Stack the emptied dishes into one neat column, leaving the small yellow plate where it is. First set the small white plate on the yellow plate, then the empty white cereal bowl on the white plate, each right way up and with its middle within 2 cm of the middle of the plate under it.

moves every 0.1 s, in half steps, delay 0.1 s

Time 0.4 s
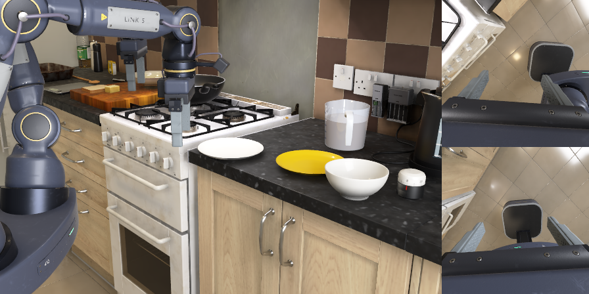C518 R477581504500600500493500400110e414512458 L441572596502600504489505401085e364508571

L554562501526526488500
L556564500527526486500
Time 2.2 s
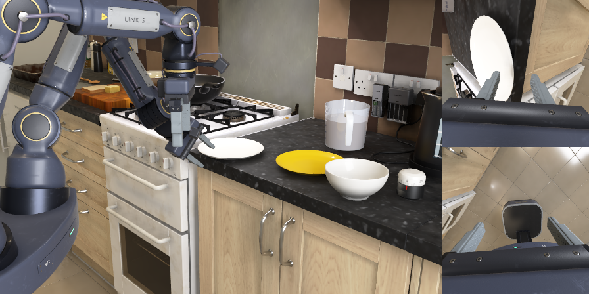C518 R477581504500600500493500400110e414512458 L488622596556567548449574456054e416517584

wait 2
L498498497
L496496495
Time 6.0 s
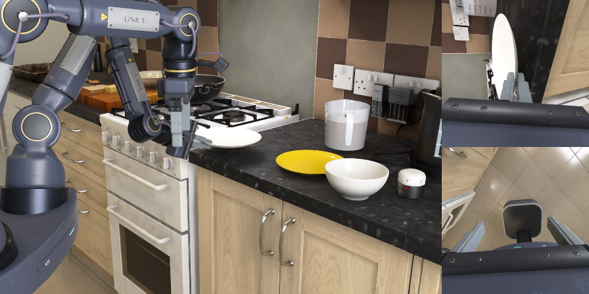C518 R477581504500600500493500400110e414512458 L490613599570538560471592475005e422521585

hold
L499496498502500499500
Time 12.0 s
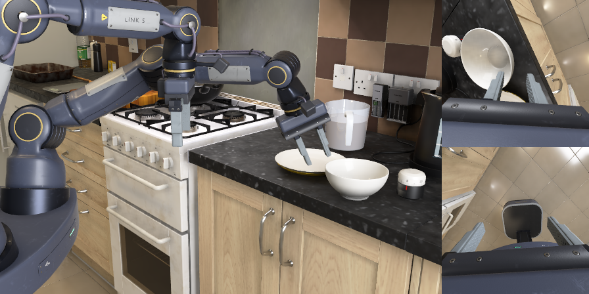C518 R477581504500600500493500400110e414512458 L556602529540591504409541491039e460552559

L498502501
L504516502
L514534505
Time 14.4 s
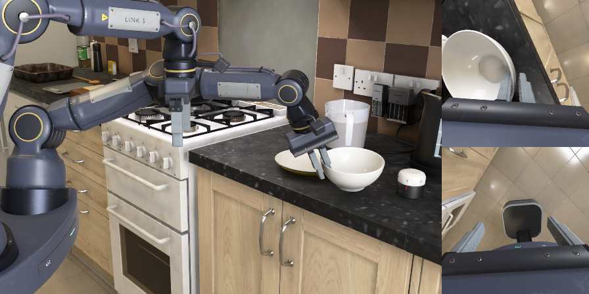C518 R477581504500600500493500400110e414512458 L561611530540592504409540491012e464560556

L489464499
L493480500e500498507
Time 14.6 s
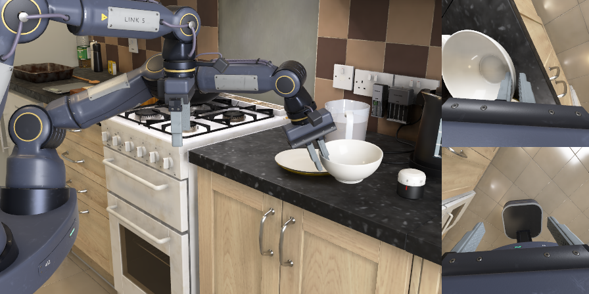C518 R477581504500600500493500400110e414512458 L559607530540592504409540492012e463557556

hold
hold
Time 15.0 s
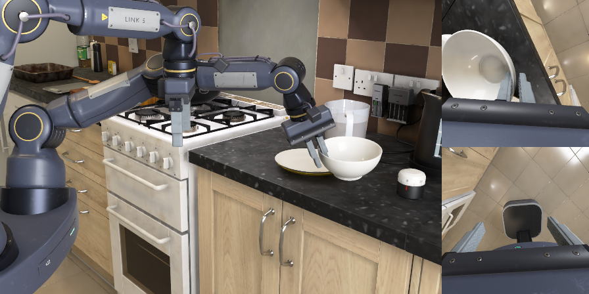C518 R477581504500600500493500400110e414512458 L559606531540592504409540491012e463556558

hold
L494496515
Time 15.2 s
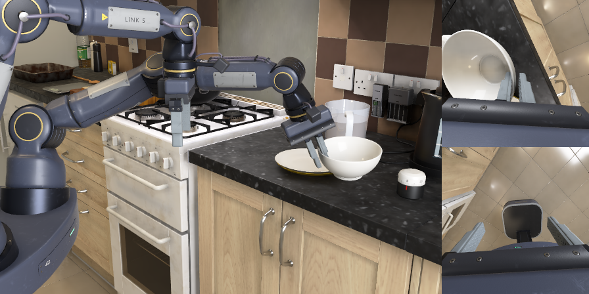C518 R477581504500600500493500400110e414512458 L559605530540592504409540491012e462556558

L487496535499500498500
L479496561496500498500
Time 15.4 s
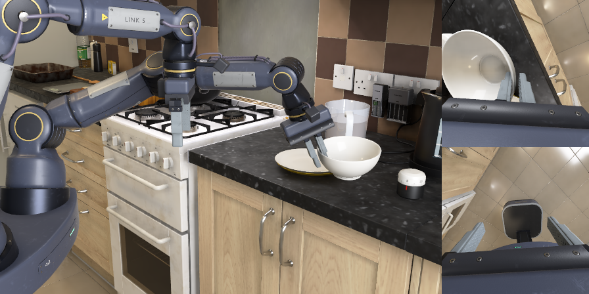C518 R477581504500600500493500400110e414512458 L558606532540591504409540491012e462556559

L471496578494500499500
L469496587496498501500
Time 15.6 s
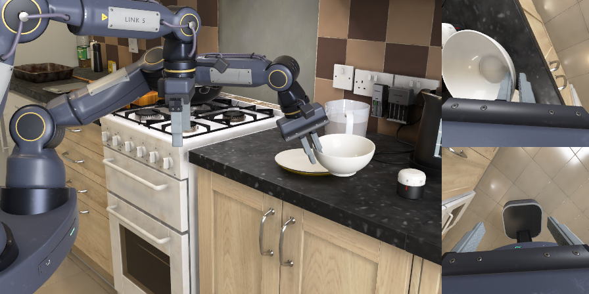C518 R477581504500600500493500400110e414512458 L556606540540592502409540491012e460553565

L468496593496498501500
L466496594494500502500
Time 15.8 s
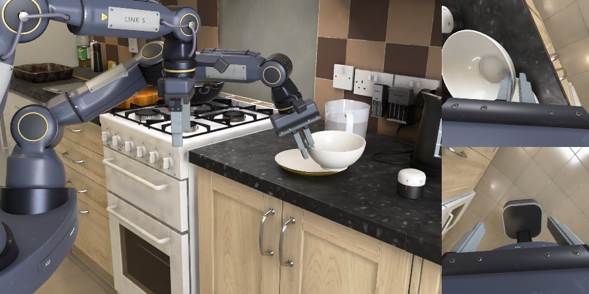C518 R477581504500600500493500400110e414512458 L553606549539592501409539489012e457551573

L466498594493500500500
L468500593494500499500e469502564
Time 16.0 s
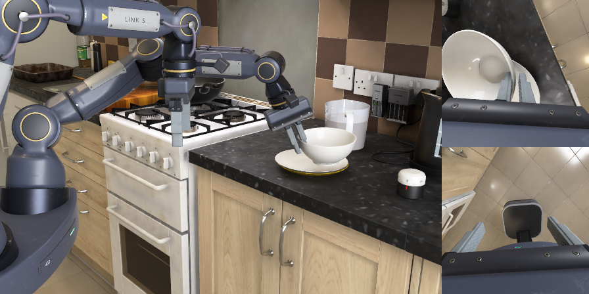C518 R477581504500600500493500400110e414512458 L550606559538592498408538489012e453550581

L471506583497500500500
L480520556
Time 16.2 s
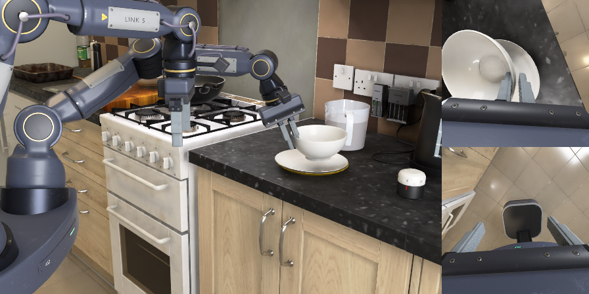C518 R477581504500600500493500400110e414512458 L547606569538592496408537488012e449549588

L488532524500500500500
L495530506
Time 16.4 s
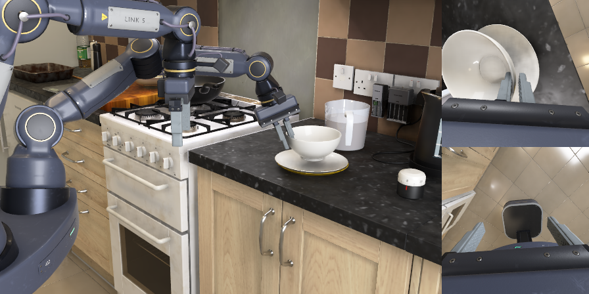C518 R477581504500600500493500400110e414512458 L545609574537593496408537488012e447550592

L497520500
L499508498
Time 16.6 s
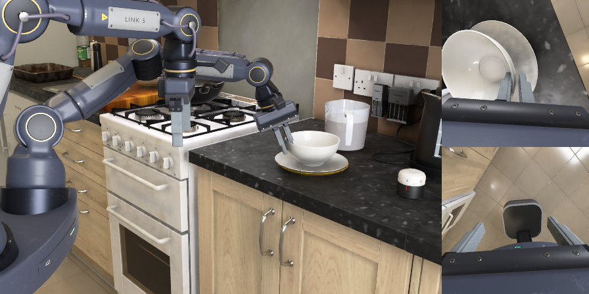C518 R477581504500600500493500400110e414512458 L545613575537593496408536488012e447551593

hold
hold
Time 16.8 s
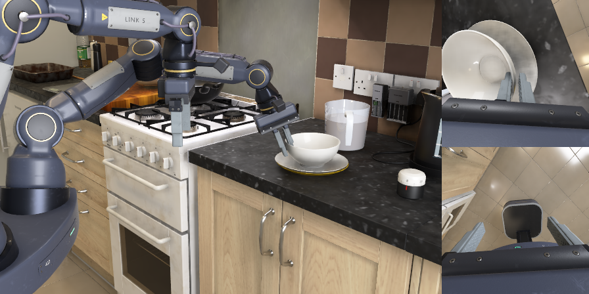C518 R477581504500600500493500400110e414512458 L545614575537593496408536488012e447552594

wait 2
L499498498500500500523
hold
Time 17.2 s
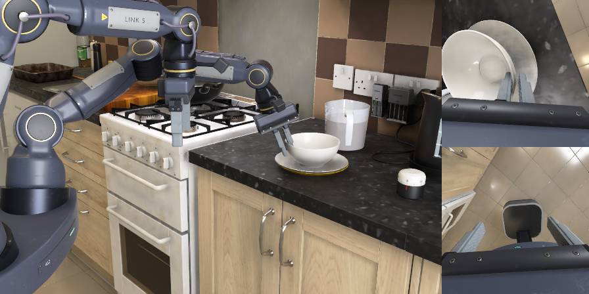C518 R477581504500600500493500400110e414512458 L545614575537593495408536488012e447552594

hold
hold
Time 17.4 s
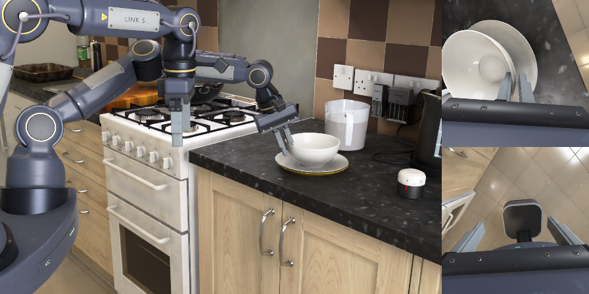C518 R477581504500600500493500400110e414512458 L545614575537593495408536488017e447552593

L496498498
hold
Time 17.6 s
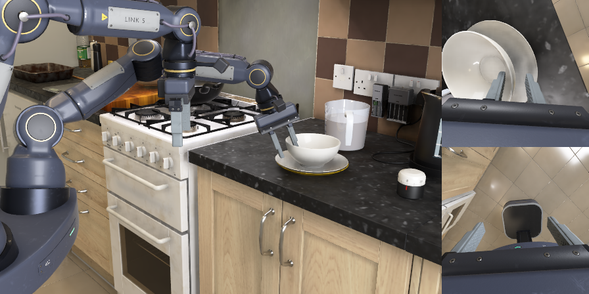C518 R477581504500600500493500400110e414512458 L545614575537593495408536488035e447552593

L496494498
L492480499
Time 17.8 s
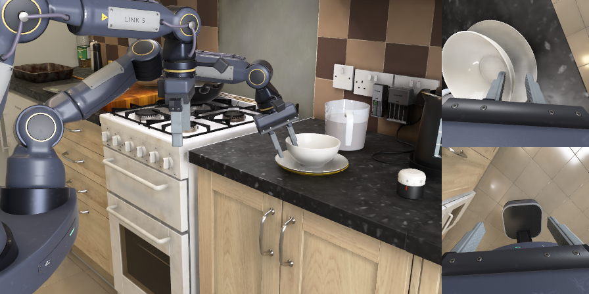C518 R477581504500600500493500400110e414512458 L545614575537593495408536488035e447552594

L483462501500500500525
L470442500
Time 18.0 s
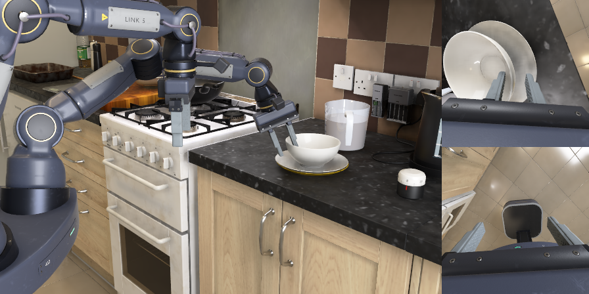C518 R477581504500600500493500400110e414512458 L544612575537593495408536488035e446551594

L460428500
L450424498
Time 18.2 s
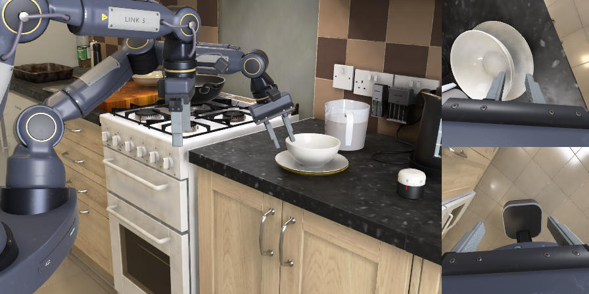C518 R477581504500600500493500400110e414512458 L541605575537593495408536488035e443547594

L445428497e451456512
L450444498
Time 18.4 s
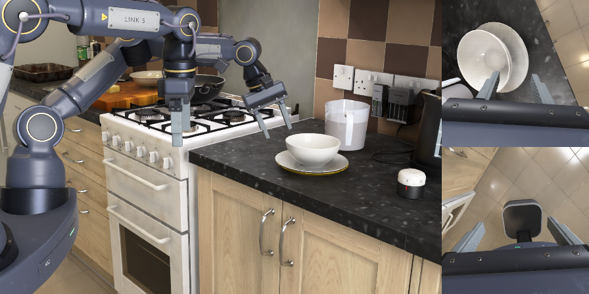C518 R477581504500600500493500400110e414512458 L536597575537593495408537488060e439542595

L463460498
L480480497
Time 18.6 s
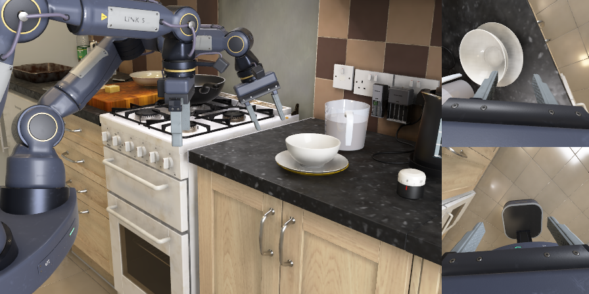C518 R477581504500600500493500400110e414512458 L531592576537593496408537488060e434538597

hold
L499498498
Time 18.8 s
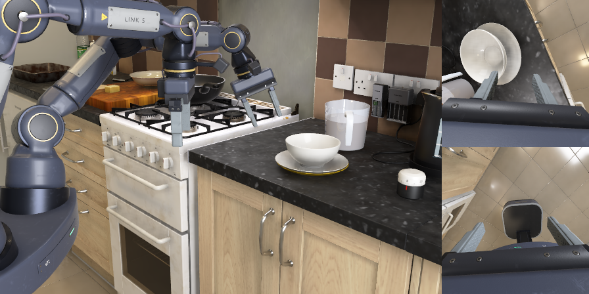C518 R477581504500600500493500400110e414512458 L530591575537593495408536488060e432536597

hold
hold
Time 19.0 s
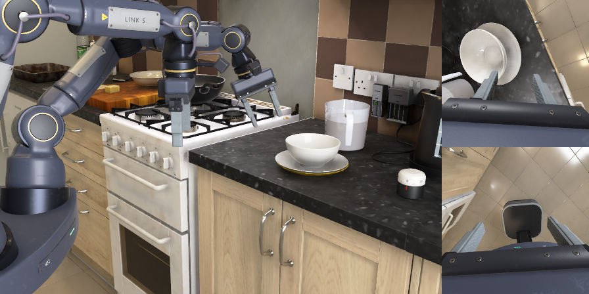C518 R477581504500600500493500400110e414512458 L530591575537593495408536488060e432536597

hold
hold
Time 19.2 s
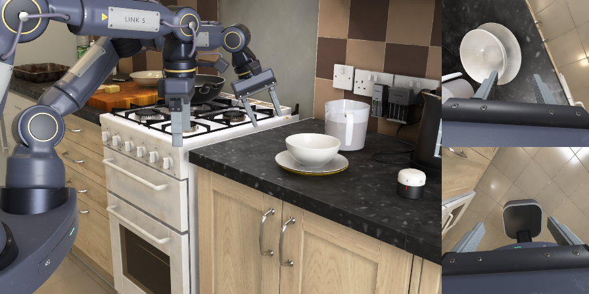C518 R477581504500600500493500400110e414512458 L530591575537593495408536488060e432536597

hold
hold
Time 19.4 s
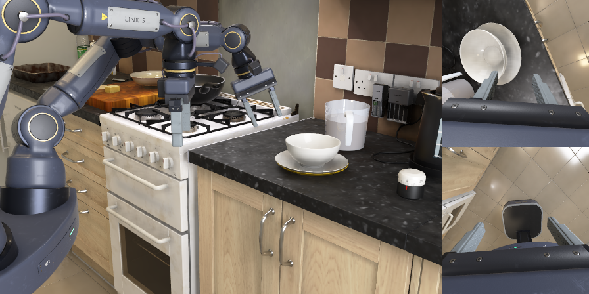C518 R477581504500600500493500400110e414512458 L530591575537593495408536488060e432536597

hold
hold
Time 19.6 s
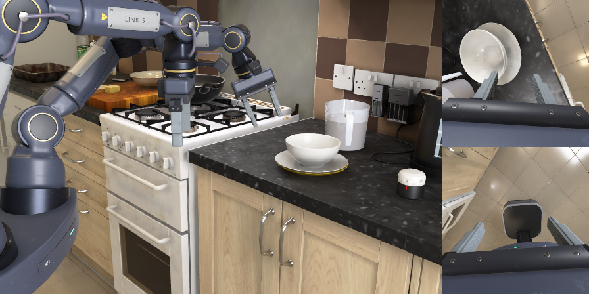C518 R477581504500600500493500400110e414512458 L530591575537593495408536488060e432536597

done
